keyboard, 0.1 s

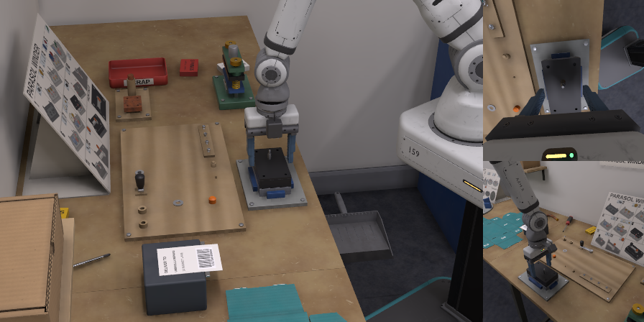R 68 961 1498, 1 100 0, 99 -1 14, 76. Base. Camera 1020, 0 54 84, 100 0 0

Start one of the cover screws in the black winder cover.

> a4 r11 w3 q2 x40
